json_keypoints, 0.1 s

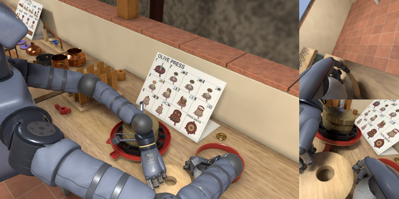R 515 -320 61, -30 15 -94, 45 89 0, 45, tips 9 8 124, 12 91 125, 6 44 70, -10 40 62, -21 39 56. L 401 -265 58, 21 -10 -97, 44 90 0, 44, tips 22 -7 125, 18 -88 126, 6 -44 70, -10 -40 62, -21 -39 56. Base. Camera 5 -737 833, 50 66 -56, 81 -58 4
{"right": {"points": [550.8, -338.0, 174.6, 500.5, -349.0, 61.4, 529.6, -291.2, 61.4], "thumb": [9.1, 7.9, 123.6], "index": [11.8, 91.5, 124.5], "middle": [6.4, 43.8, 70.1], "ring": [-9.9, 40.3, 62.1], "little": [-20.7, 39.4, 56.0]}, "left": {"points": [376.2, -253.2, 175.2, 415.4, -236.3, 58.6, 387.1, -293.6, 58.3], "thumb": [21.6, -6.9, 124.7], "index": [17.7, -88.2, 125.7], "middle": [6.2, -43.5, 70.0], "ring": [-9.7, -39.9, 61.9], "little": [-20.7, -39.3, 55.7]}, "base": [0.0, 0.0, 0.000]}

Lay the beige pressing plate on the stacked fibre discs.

{"right": {"points": [552.5, -309.3, 222.7, 504.5, -313.6, 110.0, 526.5, -268.9, 110.0], "thumb": [15.6, 15.9, 124.0], "index": [15.8, 78.7, 125.6], "middle": [6.3, 43.8, 67.5], "ring": [-9.9, 40.3, 59.5], "little": [-20.5, 39.8, 54.4]}, "left": {"points": [387.5, -226.7, 225.7, 424.2, -216.4, 109.3, 402.9, -260.7, 109.0], "thumb": [15.5, -15.2, 124.7], "index": [15.4, -75.2, 125.5], "middle": [6.1, -43.5, 68.4], "ring": [-9.8, -39.9, 60.3], "little": [-20.4, -39.3, 54.5]}, "base": [-0.2, 0.0, 0.000]}
